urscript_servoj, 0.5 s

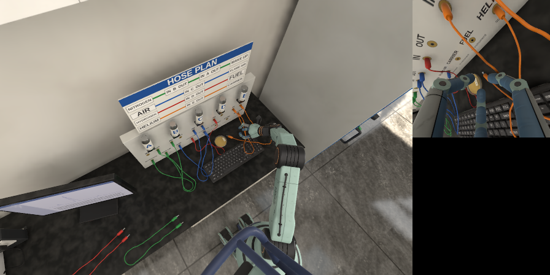R joints 42 46 86 -104 -50 -119, 570 -310 113, 68 31 -67, -63 -22 -74, 28, tips 0 -22 147, 19 11 147, -19 11 146. Torso joints 268. Base. Camera 168 242 1216, 39 -26 -89, -53 -85 1
servoj([0.7351, 0.7996, 1.5038, -1.8084, -0.8673, -2.0827])
rq_move(205)
set_thumb([0.000, -0.022, 0.147])
set_index([0.019, 0.011, 0.147])
set_middle([-0.019, 0.011, 0.146])
set_torso([0.268])
set_base([0.000, 0.000, 0.0000])

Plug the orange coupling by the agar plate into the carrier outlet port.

servoj([0.6986, 0.9192, 1.4552, -1.7925, -0.8557, -2.2256])
rq_move(204)
set_thumb([0.000, -0.023, 0.147])
set_index([0.020, 0.012, 0.147])
set_middle([-0.019, 0.011, 0.147])
set_base([0.000, 0.000, 0.0003])
